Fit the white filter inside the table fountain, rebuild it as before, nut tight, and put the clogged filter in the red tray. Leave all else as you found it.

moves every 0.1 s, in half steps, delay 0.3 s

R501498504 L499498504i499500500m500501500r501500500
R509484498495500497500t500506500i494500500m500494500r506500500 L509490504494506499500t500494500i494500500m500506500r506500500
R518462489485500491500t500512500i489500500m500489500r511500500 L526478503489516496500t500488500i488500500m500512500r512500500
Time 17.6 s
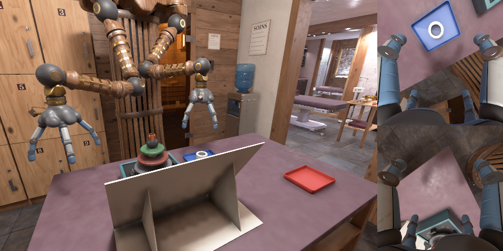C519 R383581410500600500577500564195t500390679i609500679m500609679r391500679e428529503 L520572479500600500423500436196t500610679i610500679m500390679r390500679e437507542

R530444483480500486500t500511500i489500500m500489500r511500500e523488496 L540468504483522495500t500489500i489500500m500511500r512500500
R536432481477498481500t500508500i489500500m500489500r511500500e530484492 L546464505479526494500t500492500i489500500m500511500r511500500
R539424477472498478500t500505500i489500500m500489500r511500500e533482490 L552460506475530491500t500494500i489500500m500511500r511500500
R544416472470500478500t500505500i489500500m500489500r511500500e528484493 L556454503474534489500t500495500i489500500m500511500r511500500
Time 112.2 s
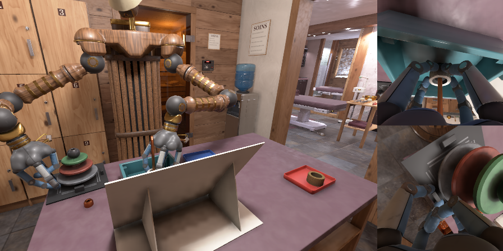C519 R371611399531594514571487431054t500469681i474500614m500543679r488512680e280546468 L474607410476594477597523493044t500517678i518500679m503454682r454502683e560545505

Lt500501501i499501499
Lt500501502
Lt500511501i510500500m500486500r486500500
Lt500513498m500484500r484500500
Lt500513497i510499500m500484500r484500500
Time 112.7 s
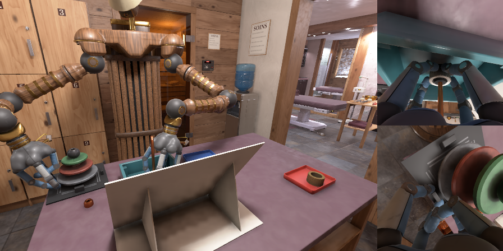C519 R371611399531594514571487431054t500469681i474500614m500543679r488512680e280546468 L474609410476594477597523493044t500517678i518500679m503454682r454502683e559546505

L500500502t500507499i506499501m499489499r489499499
Lt500508501i502500500m499498499r498499499
Lt500510503m499502499r502500499
Lt500511505
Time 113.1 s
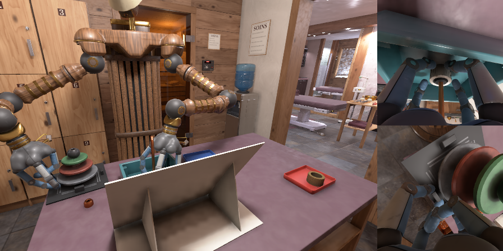C519 R371611399531594514571487431054t500469681i474500614m500543679r488513680e280546468 L473609410476594477597523493068t500527677i527500679m503440682r440502683e559546505

Lt500511506
Lt500509505m500502500
Lt500504502m500501500
Lt500501500
Lt500498498
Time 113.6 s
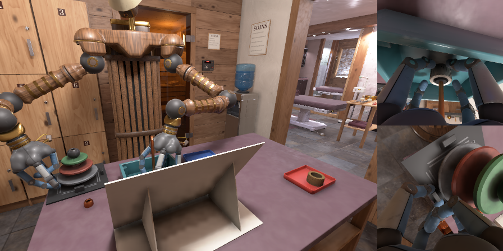C519 R371611399531594514571487431054t500469681i474500614m500543679r488513680e280546468 L473609410475594477597524493076t500533680i529500679m502438681r439502682e559546505

Lt500496495
L507498505t500495494
L509486507
L514470512t500505501
L521442517502498500500t500512506
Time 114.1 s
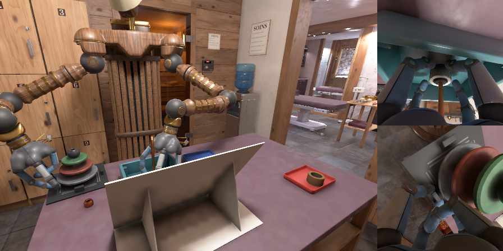C519 R371611399531594514571487431054t500469681i474500614m500543679r488513680e280546468 L474609410476594477597523492069t500528678i529500679m502439681r439502682e559546505

L523422521t500511507
L538414535t500503503m499499499r500499498
L552414549t500497500m499499498r499499498e544456538
L556416562500504500500m499499498r498499498
